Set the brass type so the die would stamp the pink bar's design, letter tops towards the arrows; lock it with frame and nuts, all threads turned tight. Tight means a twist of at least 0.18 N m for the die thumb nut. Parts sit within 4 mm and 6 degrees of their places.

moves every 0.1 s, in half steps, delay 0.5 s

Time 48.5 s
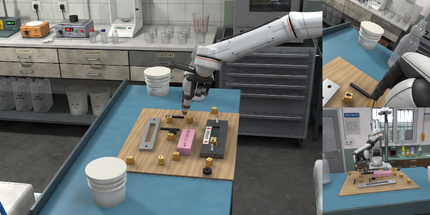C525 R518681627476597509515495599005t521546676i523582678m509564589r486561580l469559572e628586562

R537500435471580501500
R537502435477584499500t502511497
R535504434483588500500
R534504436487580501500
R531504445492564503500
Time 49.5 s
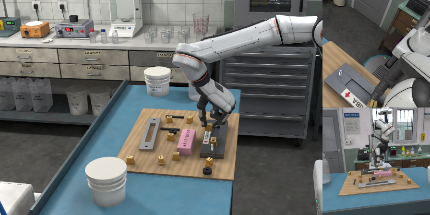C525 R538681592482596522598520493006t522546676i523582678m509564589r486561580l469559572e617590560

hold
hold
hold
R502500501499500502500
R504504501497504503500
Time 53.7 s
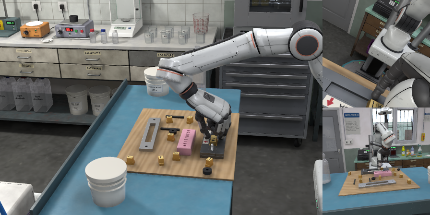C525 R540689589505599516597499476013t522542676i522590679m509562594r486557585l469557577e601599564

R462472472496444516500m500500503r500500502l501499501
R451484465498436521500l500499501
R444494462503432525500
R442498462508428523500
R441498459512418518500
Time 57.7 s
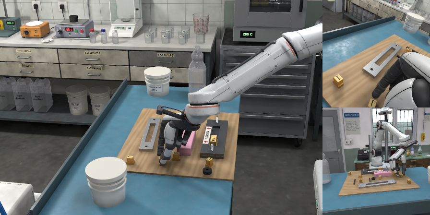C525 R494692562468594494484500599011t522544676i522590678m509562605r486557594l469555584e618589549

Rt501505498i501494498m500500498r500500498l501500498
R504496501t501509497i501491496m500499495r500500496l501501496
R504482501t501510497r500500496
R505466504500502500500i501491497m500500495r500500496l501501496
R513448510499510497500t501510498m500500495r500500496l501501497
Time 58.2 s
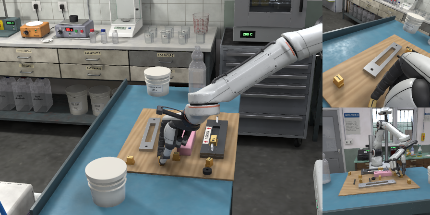C525 R493692562468594495484500599006t521546677i522584679m509562605r486557594l469555584e618589549

R526438515497520497500r500500496l501501497
R543448526497534497500m500500496r500501496l500501497
R558468534495548496500m500500496r500501496l500501497
R564484539492562499500
R569492543487574499500m500500496r499501496l500501497
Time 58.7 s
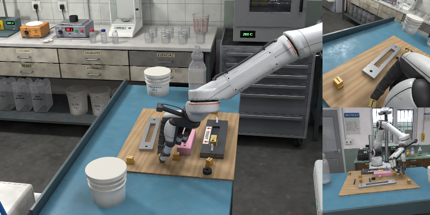C525 R494688562468595495486500599004t521547676i522583677m509562599r486557589l470557579e620588549

R572500546480588503500
R570502545476600506500m500501497r499502497l500501498
R569502543482600501500
R570502541488598497500m500501498r500502499
R569506538499594497500
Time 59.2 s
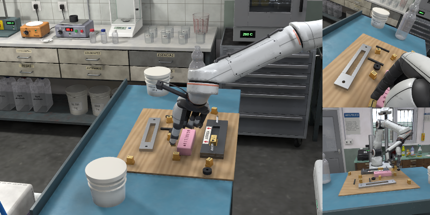C525 R507678571468595503529506596004t521547676i522583678m509562594r486558583l470558575e622588551

R566510539510588497500
R559512535511574500500
R553512530510560502500
R540510523507540503500
R526508515503524503500
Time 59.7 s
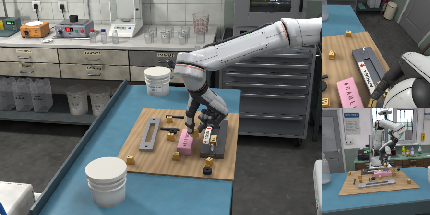C525 R525678582472595515588520543005t521547676i522583678m509563590r486560580l469559573e617589555

R512502507
R506498502
hold
hold
R502500501
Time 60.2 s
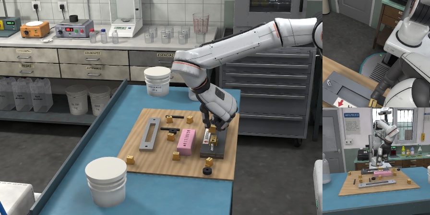C525 R540681592486592537596521483005t521547676i522583678m509564589r486560580l469559573e616590559

R503504499507506499500
R501508498513510499500
R501510498511506500500
R502510501504502500500
R502510501
R503510499
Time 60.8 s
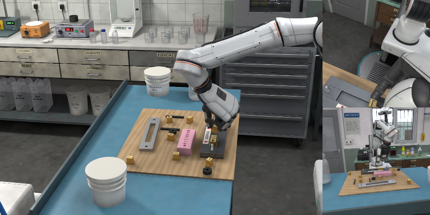C525 R541682593487592537596522481005t521547676i522583678m509564589r486560580l469559573e616590559

R503508499
R503506499
R503508499
R504506500
R506502500499500497500
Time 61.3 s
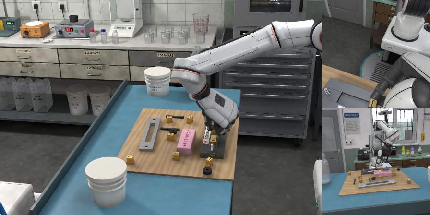C525 R541685593490589544595522478005t521547676i522583678m509564589r486560580l469559573e614591558

R504500500499500493500
R500502500496500488500
R497504501496500483500
R495506502497500481500
R493506501497500480500
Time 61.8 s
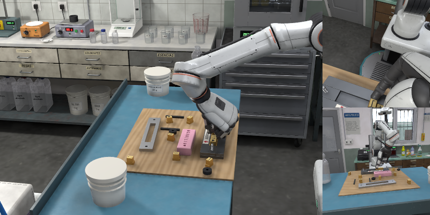C525 R541687592490589544595522478005t521547676i522583678m509564589r486560580l469559573e613591558

R493504501497500480500
R496502500499502487500
hold
R502500501500500500500
hold
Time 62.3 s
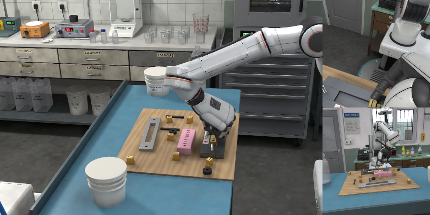C525 R541689592502591541597508478005t522547676i522583678m509564589r486560580l469559573e603597560

Rt501509497i501492498r500501499
Rt501504499i501496499
Rt500499500i500499500r500499500
Ri500501499r500499500
Rt500498500i500501499
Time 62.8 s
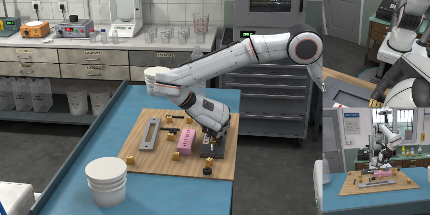C525 R540689592510591540597500477005t522547676i522583678m509564589r486560580l469559573e599600560

Rt500497500i500502500
Ri500502500
Rt499496500i499502500
Ri499500500
R504496501t499491500i499506500m500498504r500499502l501498503
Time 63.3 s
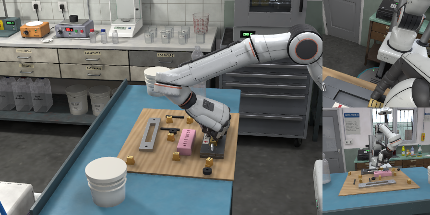C525 R540689592509591540597500477006t522546676i522585678m509564589r486560580l469559573e599600560

R504490501t499487500i500511500m500499506r500499505l500499505
R503484499500498500500t500491500m500497508r500499505l500498504
R500480494498494499500t500498500m499500510r500499509l501498507
R498480478494482500500t500502501l501498506
R496484462488468502500m499502505r500499506l501499506
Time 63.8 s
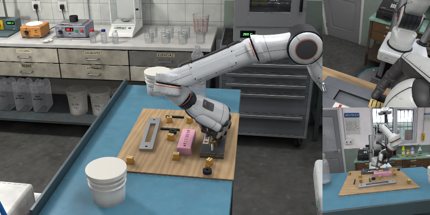C525 R540689592509591540597500477011t522543676i522587678m509564589r486560580l469559573e599600560

R495490442485454505500i499499500m500500503
R493496426482444508500m500500503r500500503
R489498414483432504500
R488500413492420499500
R488502418500418496500
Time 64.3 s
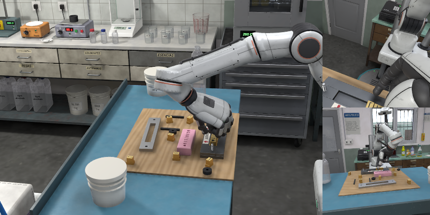C525 R540686590507592538599499484025t521534676i522599678m509561601r486557590l470556581e601598559

R489502426502424494500
R492502445503444497500
R496502466502466501500
R499500482499484502500
hold
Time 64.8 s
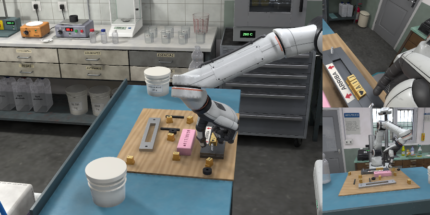C525 R535685567486596522587502548024t521535677i521599678m509561605r486557594l470556584e616590547

hold
R502498505500500500500t500502499i500501500
R503500510500498500500t500504499i500496500
R505502515t500503500
R504506512499498502500
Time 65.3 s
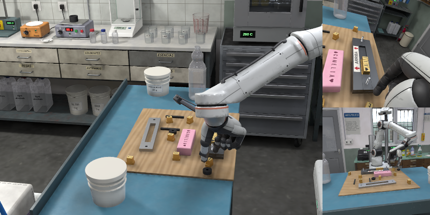C525 R532686555480596518563499577024t521535677i521599678m509561605r486557594l470556584e621588545

R501510507t500502500r499500499
R503516503t500506499i500494499m500500497r499500497l500500498
R504520501t500501500i500499500m500500501r499500500l500500501
R502518501t500504499i500496499m500500499r500500499l500500499
R502512501t500500501i500500501m500501502r500500502l501500501
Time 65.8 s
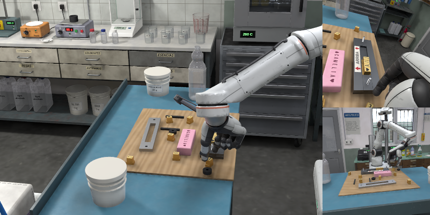C525 R532686556480596517563499578020t521538676i522597678m509562605r486557594l470556584e621588545

R502506501t500503500i500497500
Rr500500501
Rt500504500i500495500m500500501
Rt500504500
Ri500496500
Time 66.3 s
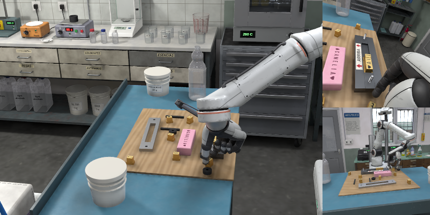C525 R533691557479596517562500578015t522541676i522593678m509561604r485557593l469556584e620588545

Rt499504500i500495500
R502500501t499504500i500495500
Rt500499500i501495500
R500500500t501503499i501497499m500500499r500500499
Rt501507498i501494498m500500496r500501496l500500497
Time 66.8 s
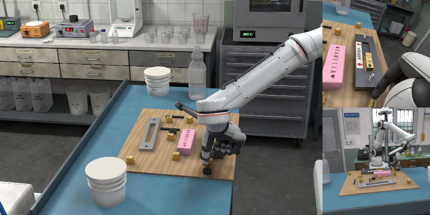C525 R533692557479596517562500578008t522546677i522588678m509562605r486557594l470556584e620589545

Rt501512497i501491497m500499495r500500496l501500496
R500498500i501491497m500500495r500500496
Rt501511497i501490497m500500495r500500496l501501496
R502496501m500500496r500500496
R502482501m500500496r500501496l501501497
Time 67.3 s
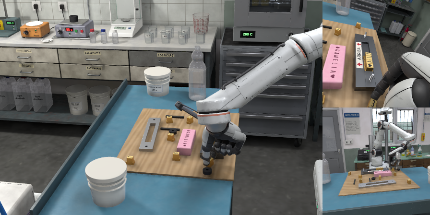C525 R532692557479596517562500578005t521547677i523585678m509562605r486557593l470556584e620589545

R501466503500496500500m500500496r500501496l500501497
R504448506501484498500
R504440510501468498500m500500496r500501496l500501497
R508448518501448498500
R508468523503434499500m500501496r499501497l500501497
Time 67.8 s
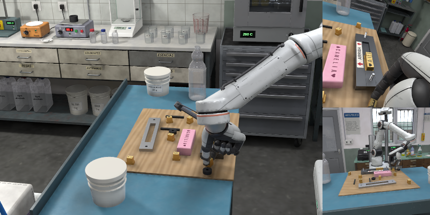C525 R532692557479596517562500578003t521549676i522584678m509562597r486557587l470557578e620589545

R509484525506426500500
R509494525509424504500m500501498r499502498l500501499
R509498525514424503500
R509498525518426503500
R508498523516430502500
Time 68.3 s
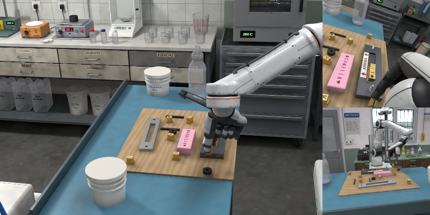C525 R532679559477597510535499594004t521549676i522584678m509562592r486558581l470558574e637583550

R508500523513436501500
R507500525508446501500
R507500526506452502500
R507498526502464501500
R507498525499472502500
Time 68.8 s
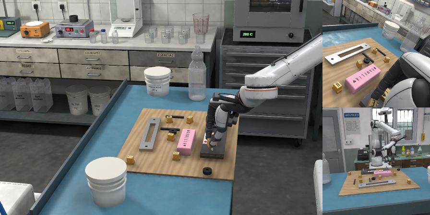C525 R534678564473596503472490595004t521549676i522584678m509564590r485560580l469559572e659582557

R506498524499480502500
R505498526499486502500
R505498526499490502500
R506498524499492502500
R506498524500492500500
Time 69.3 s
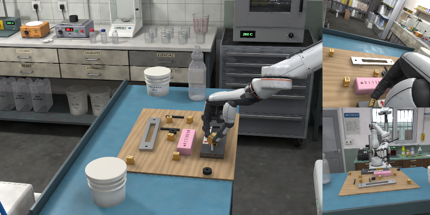C525 R536678570474596494428485568004t521549676i522584678m509564590r485560580l469559572e677585554

R506498524500494500500
R506498524499494502500
R506498524499494502500
R506498524500494500500
R506498524500494500500
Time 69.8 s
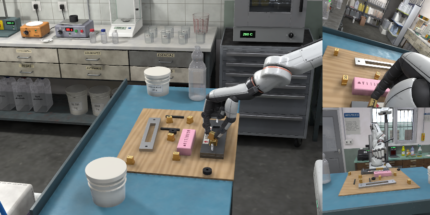C525 R537678577474596490420484558004t521549676i522584678m509564590r485560580l469559572e678586550

R507500525500494500500
R506500524499492502500
R506500524499492502500
R506500524500492500500
R506500522500490500500
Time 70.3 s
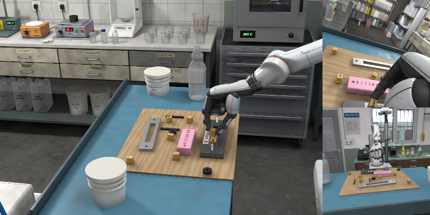C525 R538678582474596489417484554004t521549676i522584678m509564590r485560580l469559572e677586548

R506500522499488502500
R506500524499486502500
R506500524499484502500
R506504524499482504500
R506508524500480506500
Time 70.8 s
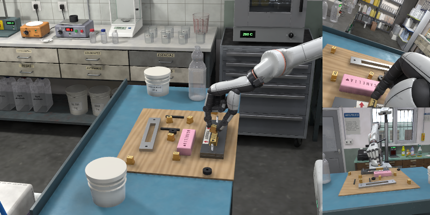C525 R540678589474596486414484548004t521549676i522584678m509564590r485560580l469559572e674585545

R504512523500478506500
R503510519500478504500
R503508514500484504500
R503506508501490503500
hold
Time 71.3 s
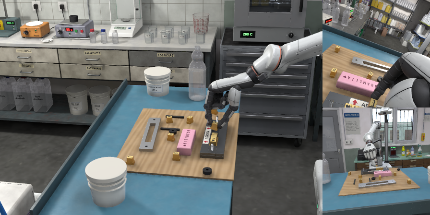C525 R541679595475595481408482534004t521549676i522584678m509564590r485560580l469559572e666583545

hold
R500500500
hold
hold
hold
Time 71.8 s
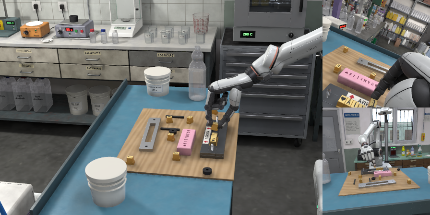C525 R542682599474594477404478520004t521549676i522584678m509564590r485560580l469559572e659582549

hold
R501500498
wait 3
R502500501500502500500
R503504499501506498500
R503508497501508498500
R501510498
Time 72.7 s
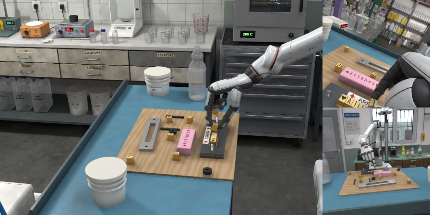C525 R542682598474594477404479520004t521549676i522584678m509564590r485560580l469559572e659582549

R500510500
R500510500
R501508498
R501508496
R503510499
R503508499
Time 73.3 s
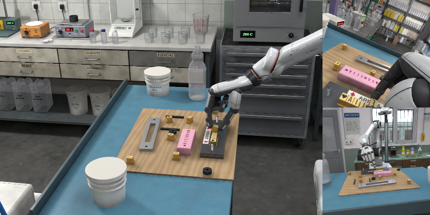C525 R542684598474594479405480524004t521549676i522584678m509564590r485560580l469559572e660582549

R504504500499500497500
R504502500498500495500
R498502499497500490500
R494504500498500484500
R493504501497500481500
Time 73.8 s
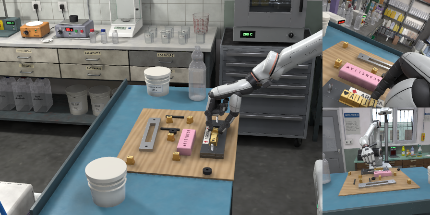C525 R542687598474594479405480524004t521549676i522584678m509564590r485560580l469559572e659582550

R491504501497500481500
R491502501497500481500
R494500500498500484500
R496500500499500491500
hold
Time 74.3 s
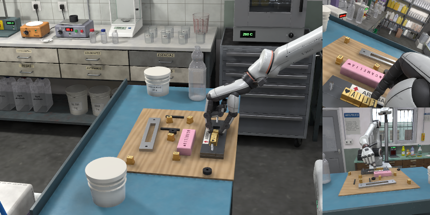C525 R542689597485596476403491524004t521549676i522585678m509564590r485560580l469559572e656582552

hold
Rt502509498i501491497r500501500
Rt501504499i501496499
Rt500499500i500501500r500500499
Rr500499500
